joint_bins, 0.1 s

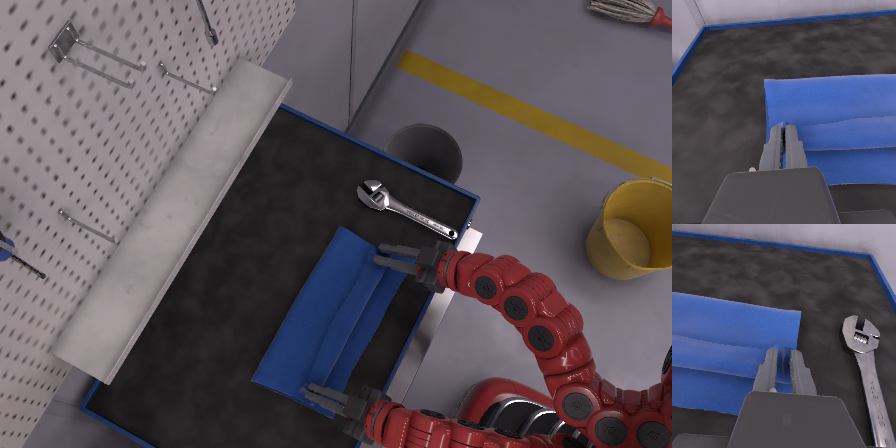R joints -1 -3 -28 35 -22 -22 -44, 589 -145 34, 82 4 -57, 5 -100 0, 13. L joints -11 -3 -20 35 -28 -21 -19, 585 129 34, 82 3 -57, 4 -100 0, 3. Torso joints 822. Camera 494 224 1313, 15 -28 -95, -89 -46 0

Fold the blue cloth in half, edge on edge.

128 128 128 128 128 127 128 97 128 128 128 128 128 128 128 89 128
